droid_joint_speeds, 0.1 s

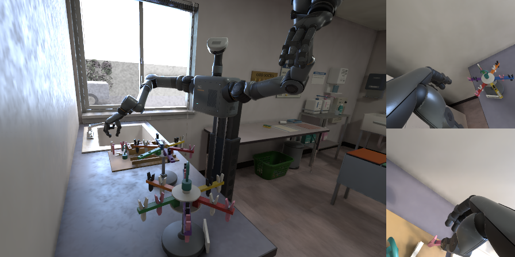R joints 63 78 -85 111 42 -57 89, 610 -300 146, -2 0 -100, 94 -35 -2, 23, tips 16 27 124, 25 66 124, 6 66 125, -13 40 67. L joints 29 101 18 74 94 -101 -5, 440 605 580, 0 0 -100, -100 0 0, 96, tips 17 13 122, 29 -106 123, 6 -107 125, -18 -107 121. Torso joints 771. Base. Camera 1023 819 535, -67 -69 -28, -73 68 6

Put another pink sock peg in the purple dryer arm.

[-0.19, -0.14, -0.04, -0.15, -0.31, -0.03, 0.34, 0.76, 0.000, 0.000, 0.000, 0.000, 0.000, 0.000, 0.000, 0.000, 0.000, 0.000, 0.000, 0.000, -0.04, -0.02, 0.08, 0.02, -0.03, -0.03, 0.01, 0.00, 0.000, 0.000, 0.000, 0.000, 0.000, 0.000, 0.000, 0.000, 0.000, 0.000, 0.000, 0.000, 0.001, 0.000, 0.000, 0.00]
